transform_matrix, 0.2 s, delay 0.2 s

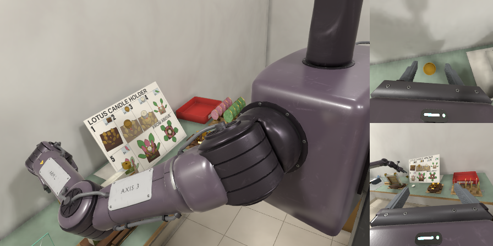R 311 -530 281, 81 57 -12, 56 -82 -13, 110. L 755 320 99, 60 -3 -80, -5 -100 1, 66. Base. Camera -118 490 713, 65 -58 -48, -70 -71 -9
right matrix: 0.172 0.561 0.810 0.311 -0.042 -0.817 0.575 -0.530 0.984 -0.133 -0.118 0.281; gripper: 0.110
left matrix: 0.800 -0.049 0.597 0.755 -0.035 -0.999 -0.035 0.320 0.598 0.007 -0.801 0.099; gripper: 0.066
base: 0.000 0.000 0.000

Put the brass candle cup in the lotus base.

right matrix: 0.171 0.561 0.810 0.311 -0.041 -0.817 0.575 -0.530 0.984 -0.131 -0.117 0.281
left matrix: 0.794 -0.034 0.607 0.757 -0.026 -0.999 -0.022 0.322 0.608 0.002 -0.794 0.068
